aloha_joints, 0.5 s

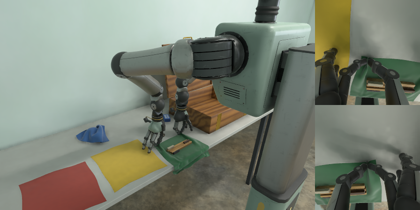R joints 81 17 -123 89 -54 -8 -108, 474 -95 21, -1 0 -100, 0 -100 0, 0, tips 0 -9 145, 23 81 144, 0 8 147, -23 81 144. L joints 81 16 -123 89 -55 -8 -102, 468 88 20, -1 0 -100, 8 -100 0, 0, tips 0 9 145, 23 -78 145, 0 -7 147, -23 -80 144. Torso joints 834. Base. Camera -280 719 684, 70 -59 -41, -64 -77 2
[1.408, 0.286, -2.139, 1.560, -0.956, -0.143, -1.786, 0.00, 0.000, 0.009, 0.145, 0.023, -0.078, 0.145, 0.000, -0.007, 0.147, -0.023, -0.080, 0.144, 1.420, 0.297, -2.152, 1.556, -0.943, -0.133, -1.887, 0.00, 0.000, -0.009, 0.145, 0.023, 0.081, 0.144, 0.000, 0.008, 0.147, -0.023, 0.081, 0.144, 0.834, 0.000, 0.000, 0.000]

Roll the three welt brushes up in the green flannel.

[1.409, 0.244, -2.138, 1.425, -0.953, -0.066, -1.864, 0.00, 0.000, -0.017, 0.130, 0.023, -0.078, 0.145, 0.000, 0.030, 0.121, -0.023, -0.078, 0.145, 1.421, 0.267, -2.151, 1.432, -0.937, -0.060, -1.958, 0.00, 0.000, 0.016, 0.130, 0.023, 0.078, 0.144, 0.000, -0.030, 0.121, -0.023, 0.077, 0.145, 0.834, 0.000, 0.000, 0.000]
